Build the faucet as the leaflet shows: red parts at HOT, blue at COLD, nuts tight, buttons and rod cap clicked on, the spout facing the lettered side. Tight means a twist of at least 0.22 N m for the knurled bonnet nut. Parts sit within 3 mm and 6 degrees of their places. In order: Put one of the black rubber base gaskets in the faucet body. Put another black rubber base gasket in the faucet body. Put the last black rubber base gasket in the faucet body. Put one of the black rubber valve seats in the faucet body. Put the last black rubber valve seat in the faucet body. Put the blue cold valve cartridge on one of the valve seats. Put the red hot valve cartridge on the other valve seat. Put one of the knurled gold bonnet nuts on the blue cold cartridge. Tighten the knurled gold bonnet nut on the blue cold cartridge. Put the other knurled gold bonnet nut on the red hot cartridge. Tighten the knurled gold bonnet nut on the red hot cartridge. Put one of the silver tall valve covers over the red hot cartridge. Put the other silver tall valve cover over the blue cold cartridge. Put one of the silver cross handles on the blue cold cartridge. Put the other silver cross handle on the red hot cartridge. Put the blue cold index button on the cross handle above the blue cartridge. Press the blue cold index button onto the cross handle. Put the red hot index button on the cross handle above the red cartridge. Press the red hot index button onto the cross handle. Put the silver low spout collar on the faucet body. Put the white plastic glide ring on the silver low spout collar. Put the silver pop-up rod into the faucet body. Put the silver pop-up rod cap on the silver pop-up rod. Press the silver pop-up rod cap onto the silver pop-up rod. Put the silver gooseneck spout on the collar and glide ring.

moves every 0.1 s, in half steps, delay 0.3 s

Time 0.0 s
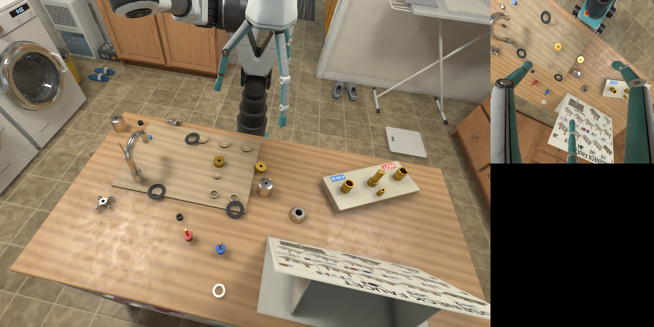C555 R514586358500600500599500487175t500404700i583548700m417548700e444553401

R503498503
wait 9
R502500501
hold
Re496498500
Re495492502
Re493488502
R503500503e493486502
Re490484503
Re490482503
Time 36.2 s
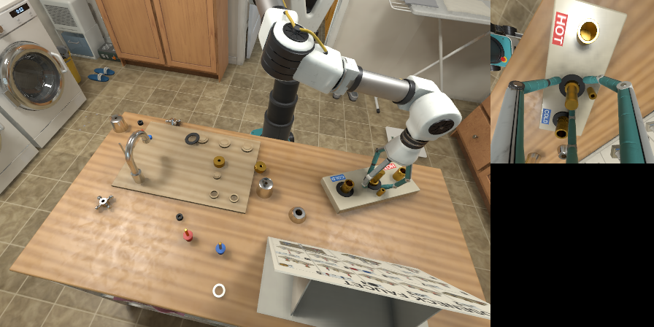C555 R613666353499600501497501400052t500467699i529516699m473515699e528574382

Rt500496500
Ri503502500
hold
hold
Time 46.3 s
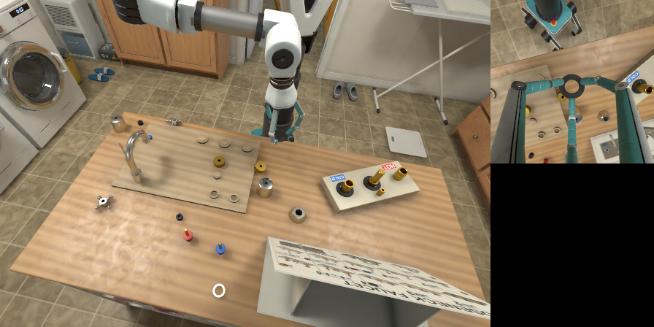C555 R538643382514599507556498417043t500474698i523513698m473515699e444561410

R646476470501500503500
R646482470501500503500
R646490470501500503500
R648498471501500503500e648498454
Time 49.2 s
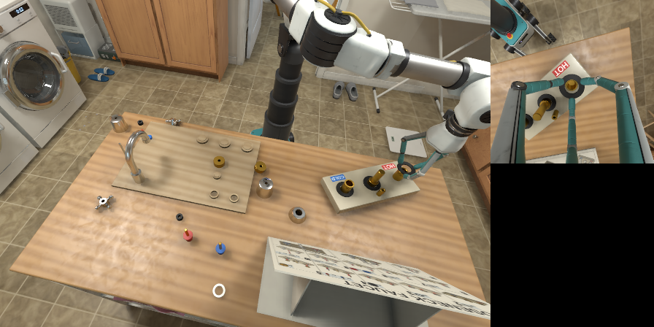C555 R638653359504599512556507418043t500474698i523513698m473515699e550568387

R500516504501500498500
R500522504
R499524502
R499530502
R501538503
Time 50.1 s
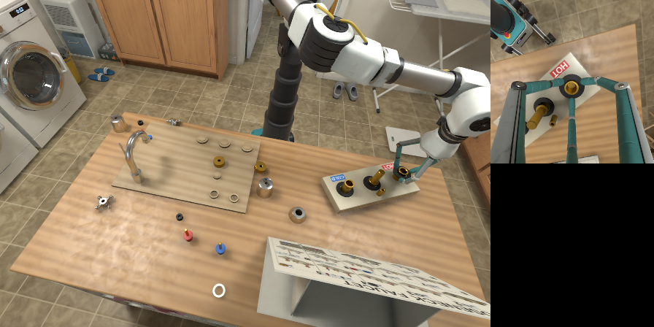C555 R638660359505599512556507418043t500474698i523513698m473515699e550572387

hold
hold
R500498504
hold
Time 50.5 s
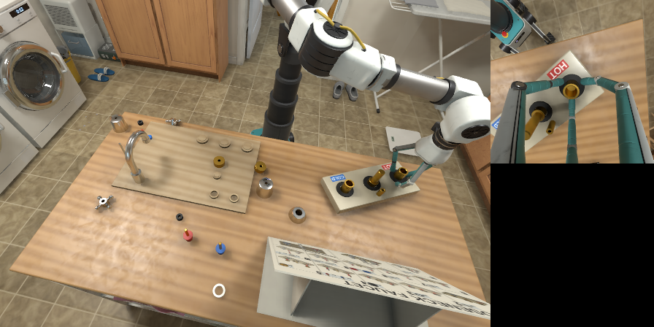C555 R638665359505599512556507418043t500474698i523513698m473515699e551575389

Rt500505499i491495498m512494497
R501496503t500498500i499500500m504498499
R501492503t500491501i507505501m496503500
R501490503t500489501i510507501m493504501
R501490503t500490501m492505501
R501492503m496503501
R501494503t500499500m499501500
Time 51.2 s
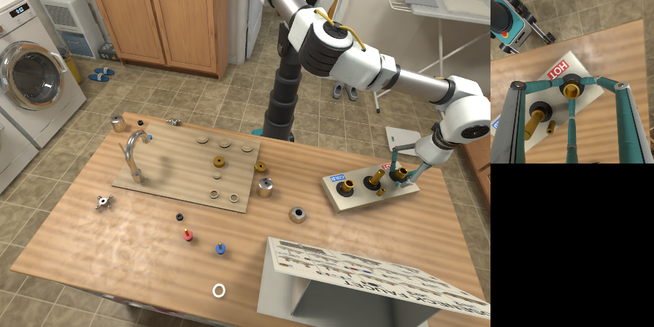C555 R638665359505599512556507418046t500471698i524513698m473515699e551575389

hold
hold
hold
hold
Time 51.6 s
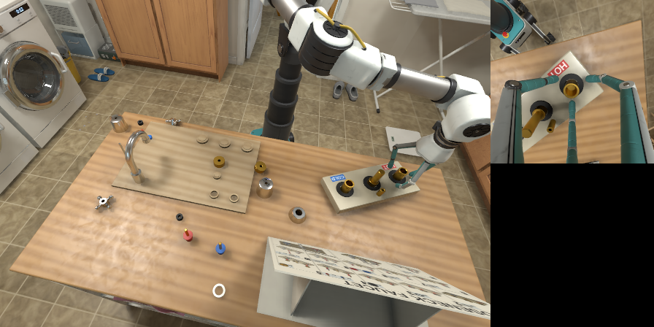C555 R638664359505599512556507418065t500461699i533519699m466520700e551575388

hold
R498498506
hold
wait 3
R497472501t500502500i498499500m502499500
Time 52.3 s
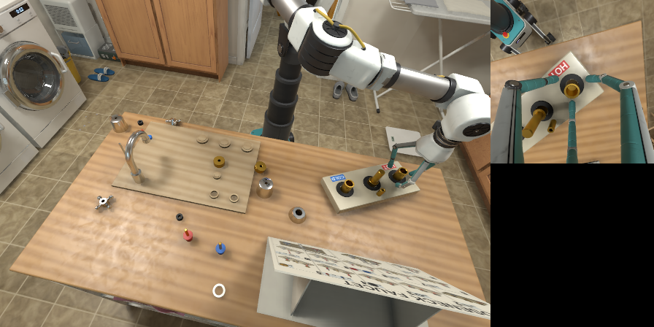C555 R637664360505599512556507418064t500462699i533519699m466519700e551575388

R492446499t500508500i493496500m507496500e489468489
R468418488t500511500i490494500m510494500
R440410477499500502500t500511500i490494500m511494500
R409418463499500502500t500501500i499500500m501499500
R390432451497500501500t500505499i493496498m507496498
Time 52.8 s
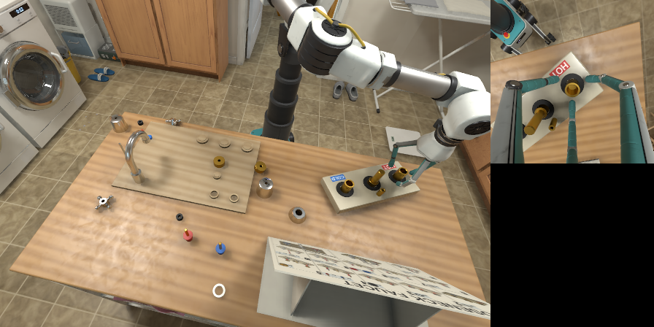C555 R637661360505599512556507418060t500464699i531518699m469518700e550573387

R377446446t500502500i498499500m502499500e393468472
R375452446497500501500t500504500i497498500m504498500e390468479
R372458449t500503501i498499501m502499501e397472484
R369462450497500503500t500504499i494497498m506496498e399478489
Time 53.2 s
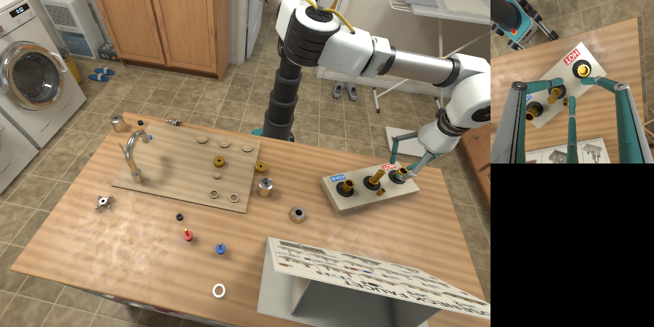C555 R625648354505599511556507418042t500472699i524514699m477513699e537566382

R368468454t500501500i499500500m501499500e392482497
R365474457t500504499i496498499m505497499e392486501
R362482462497500501500t500509498i490494498m510494497e393490506
R359492465t500501500i499499500m501500500e393498510
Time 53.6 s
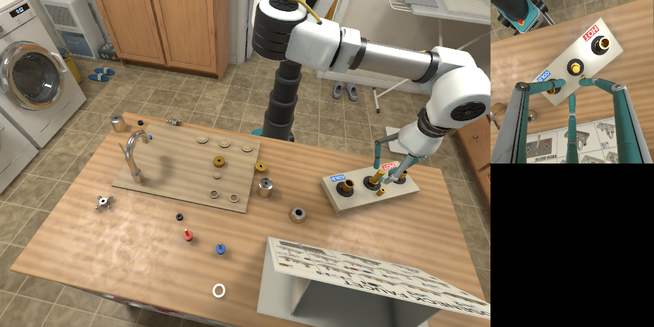C555 R604641345505599510556506418030t500478699i518511699m482510699e519561379

R359500471497500503500t500496502i504502502m495503502e390500518
R357508475e393504523
R358514480497500503500e398504525
R358520484
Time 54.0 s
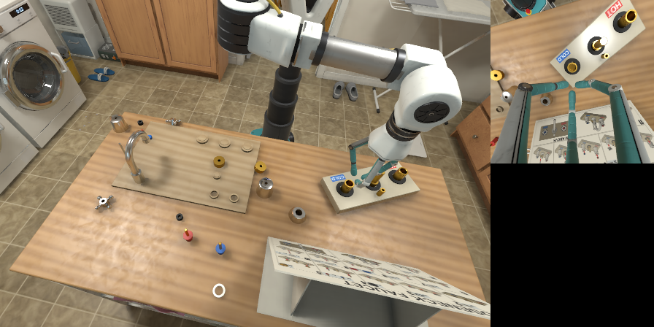C555 R582638338504600508556504417013t500485697i511506697m490506697e501559380

R359526487
R359526487497500503500
R359526487
R359526489e414508544
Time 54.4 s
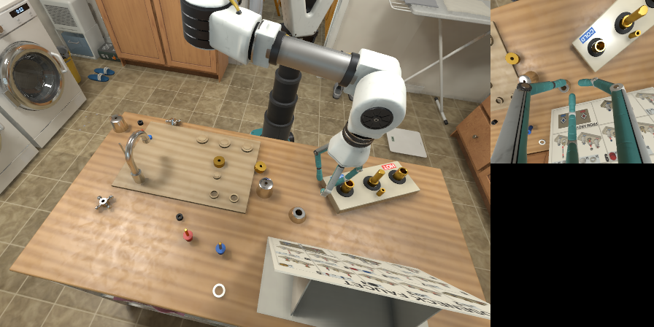C555 R559640334503600507556504417029t500479700i518510700m482510700e483559384

R359528489497500501500e418506546
R359528489e424502546
R359526489497500503500
R357526488497500503500
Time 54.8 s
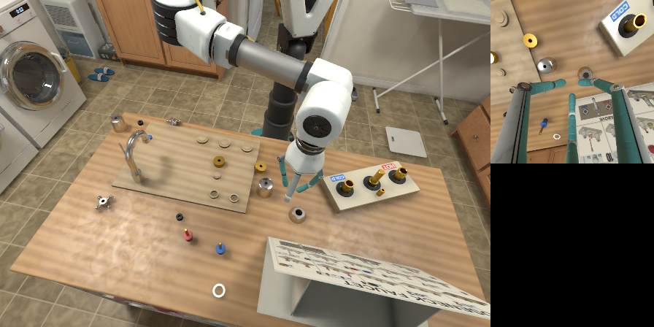C555 R536645331502600505556503417029t500479700i518510700m482510700e468561391

R359526489497500503500
R359526489
R359526487496500500500
R357526488495500502500
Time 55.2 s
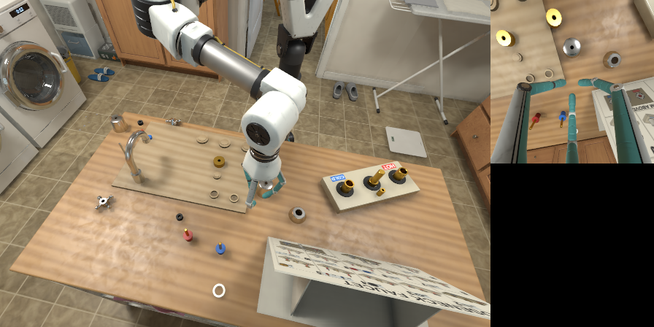C555 R513650329502600504556502417029t500479700i518510700m482510700e456562398

R357526488e462502537
R359526489
R363526488497500503500
R371526489
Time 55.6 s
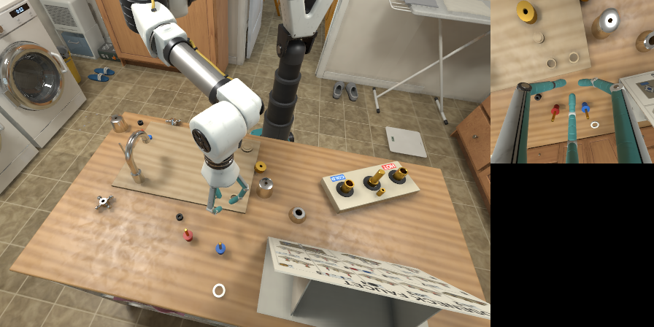C555 R490655327502600502556501417029t500479700i518510700m482510700e447563406

R401532494
R437534497497500501500
R470528499
hold
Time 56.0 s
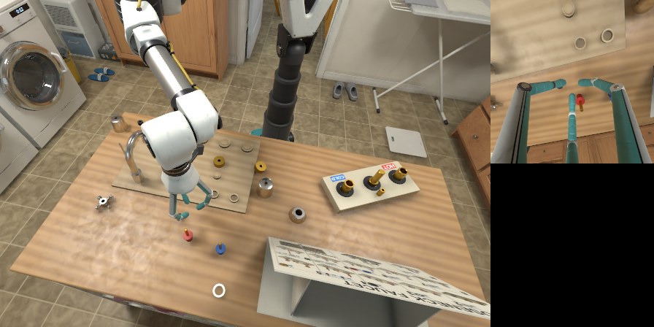C555 R467659324501600501556500417029t500479700i518510700m482510700e443564411

hold
hold
hold
hold
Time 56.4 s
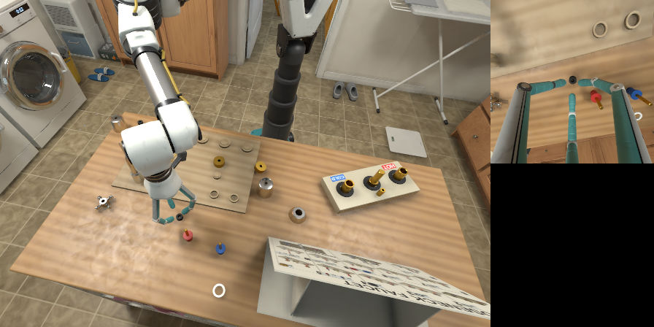C555 R459664323500600500556500417029t500479700i518510700m482510700e442566411

hold
R503494503
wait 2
R504518506
R506538507
R505552508
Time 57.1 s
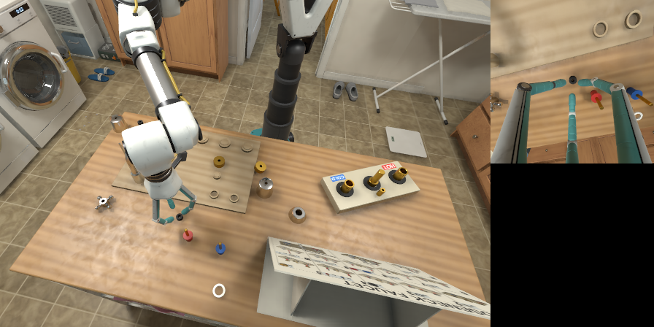C555 R459664323500600500556500417029t500479700i518510700m482510700e442566411

R505546504
R504530506
hold
hold
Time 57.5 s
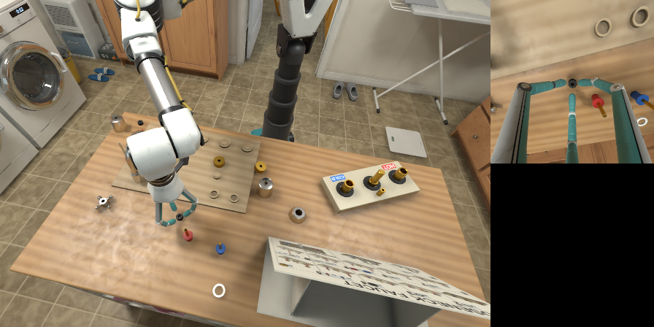C555 R460670324500600500556500417029t500479700i518510700m482510700e443567411

hold
hold
Rt500506500i495497500m505497500
R501496503
Rt500506500i495497500m505497500
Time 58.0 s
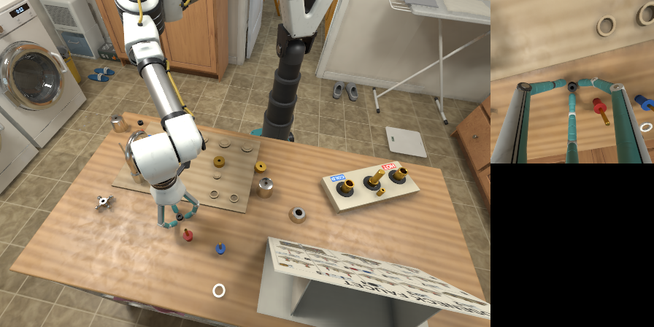C555 R460673324500600500556500417029t500479700i518510700m482510700e444569410

Rt500506500i495497500m505497500
Rt500507500i495497500m505497500
Rt500504498i496498498m504498498
Rt500507497i491495496m509495496
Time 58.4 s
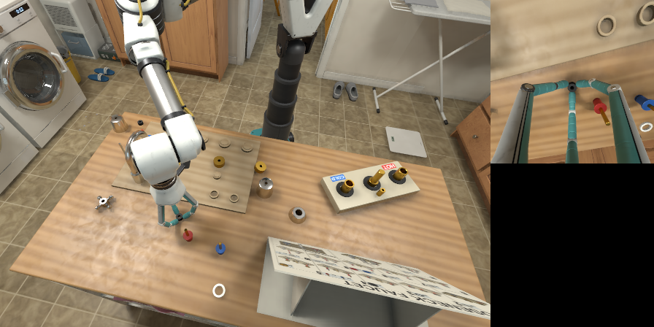C555 R460673324500600500556500417018t500485700i513508700m487508700e444569410

Rt500511495i486491493m514491493
Ri485491494m515491494
Rt500511496
hold
R501492503
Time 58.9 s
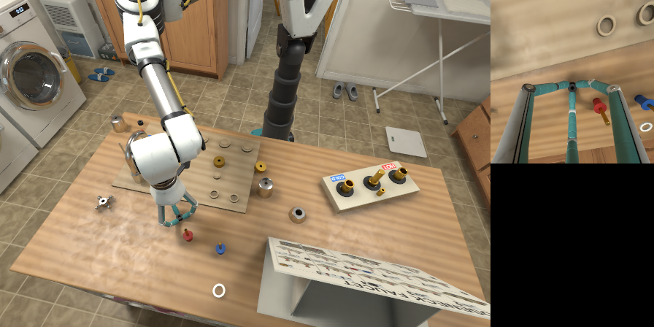C555 R460673324500600500556500417015t500487700i512508700m488507700e444569410

R501486503
R501478503
R501468503e500486500
R503456503
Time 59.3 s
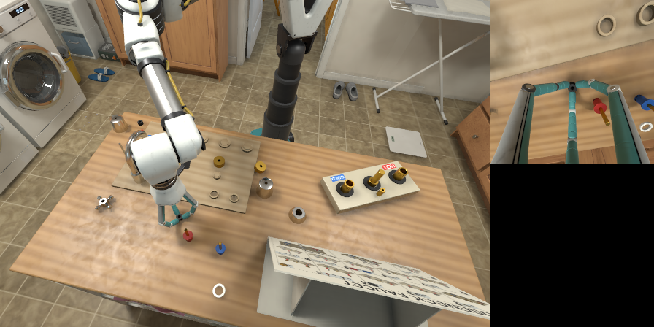C555 R460673324500600500556500417015t500487699i512508699m488507699e444569410

R503456503
hold
hold
hold
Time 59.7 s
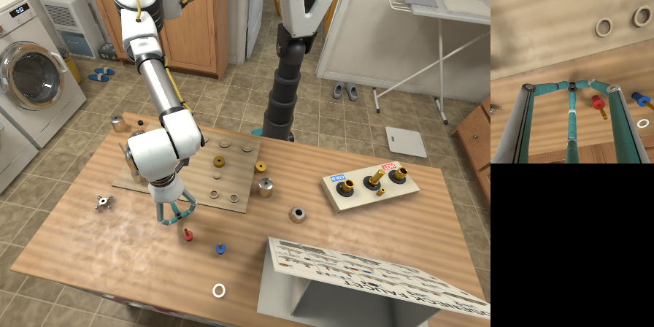C555 R460669324500600500556500417015t500487699i512508699m488507699e443567411

hold
R523484507
R549476512
R589472519
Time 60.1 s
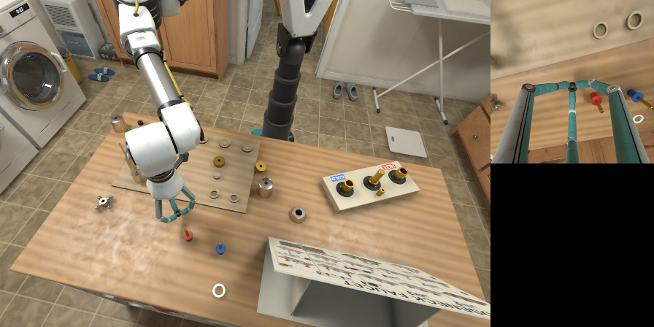C555 R460666324500600500556500417015t500487699i512508699m488507699e442565411

R618474526
R640478530
R649478530e525500475
R653480531e531498469
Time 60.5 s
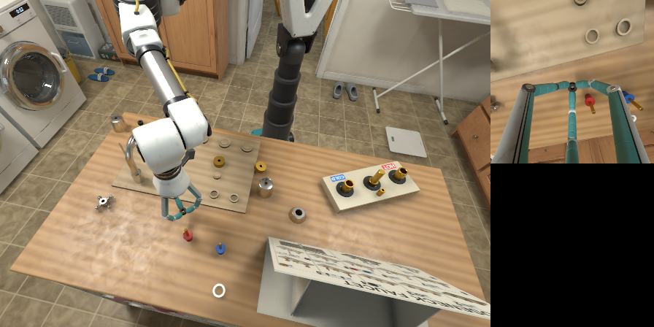C555 R466664325500600500556500417015t500487699i512508699m488507699e442565412

R653478531e538496463
R653478531e543500461
R652480533e548502458
R653480531i486490494m515493494e556504455
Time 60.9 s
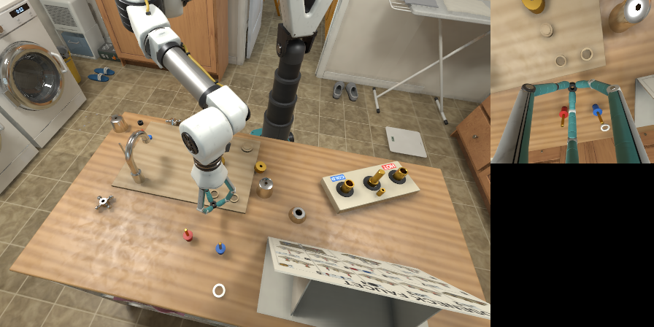C555 R488661329500600500556500417015t500487699i512508699m488507699e445565408

R653480531e564502452
R653478531499500497500e568502451
R651478530e575500450
R650480532
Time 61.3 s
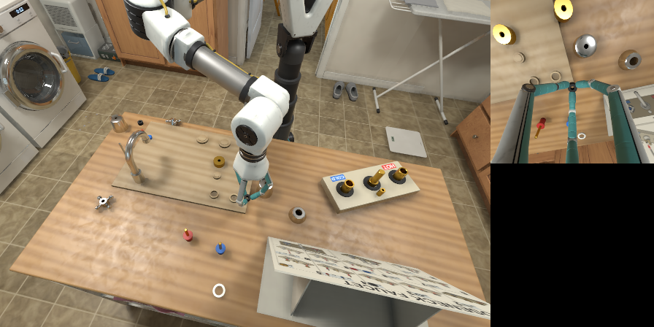C555 R513658334500600500556500417015t500487699i512508699m488507699e453565401

R650480532
R650480532i485492494m514492494
R653478531e601498455
R651480530
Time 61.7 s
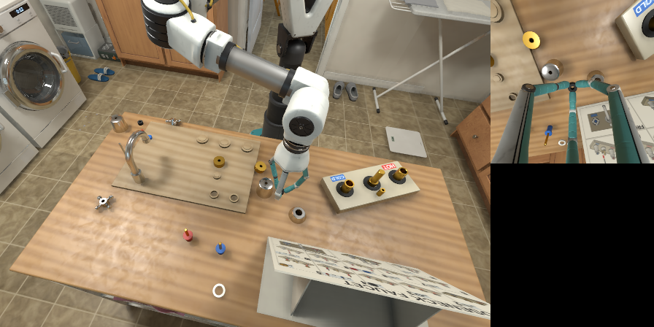C555 R537655338500600499556499417015t500487699i512507699m489508699e465565393

R651480530498500499500
R649480531
R640482530
R610496525
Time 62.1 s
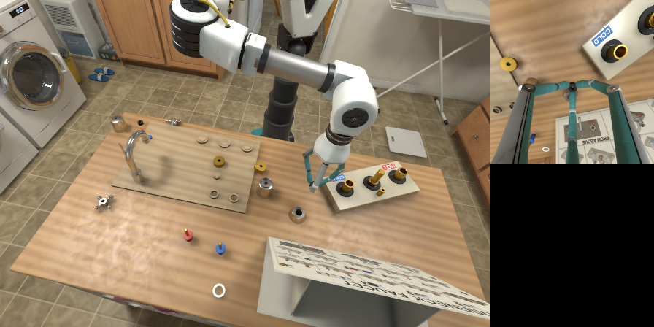C555 R561652342501600499556499417015t500487699i512508699m489508699e481565385

R576510519
R541516509e538506495
R518512505e513502499
hold
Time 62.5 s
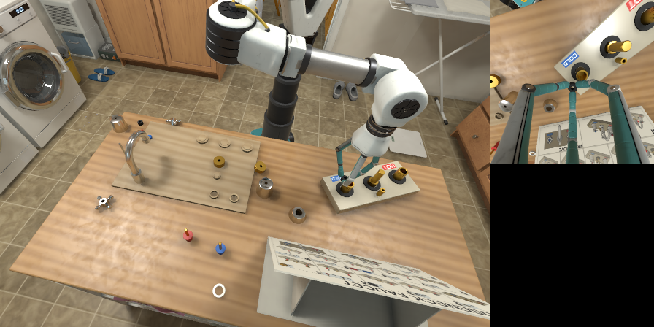C555 R584650346501600499556499417015t500487699i512508699m489508699e499565381

Rt500510497m513491495
hold
R501498503
hold
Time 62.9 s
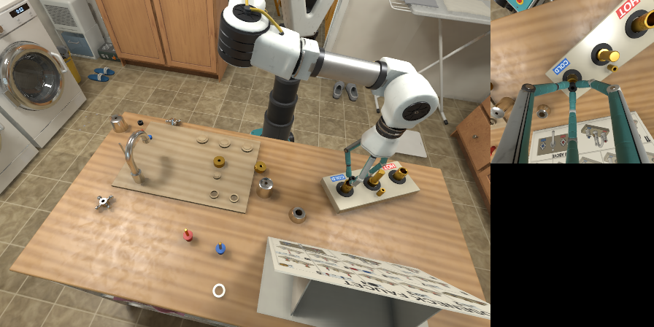C555 R589652347501600499556499417015t500487699i512508699m489508699e503566380

R501500503
hold
hold
hold
R501506503
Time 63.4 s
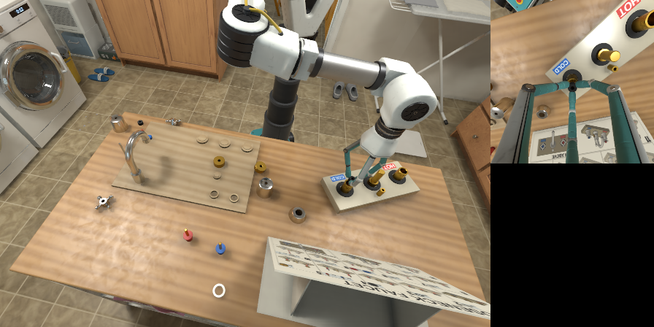C555 R589652347501600499556498417015t500487699i512508699m488507699e503566380

R502516501
R502520501
R502518501
hold
hold
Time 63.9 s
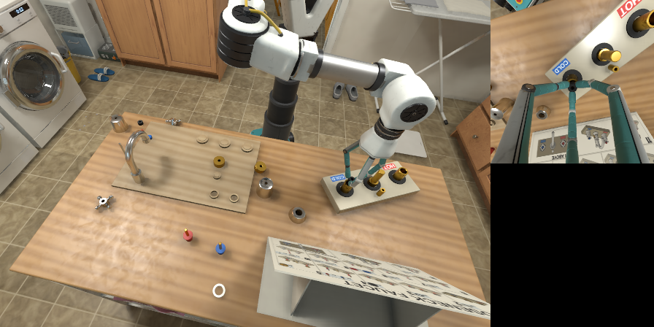C555 R589653347501600499556498417015t500487699i512508699m488507699e503567380

hold
hold
Ri485491494m514492495
hold
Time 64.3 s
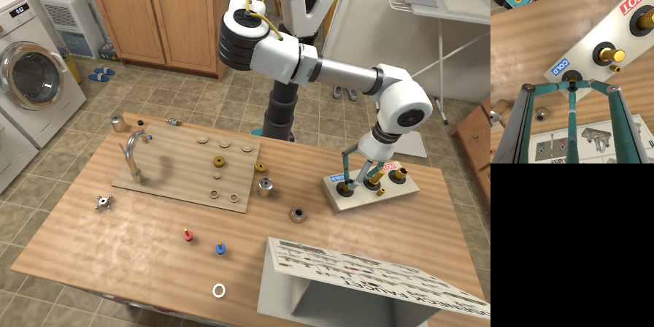C555 R589656347501600499556498417015t500487699i512508699m488507699e503568380

R500500504
hold
R500500504501500503500
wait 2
R501500503500500500500
hold
Rt500505498i493495497m507496497
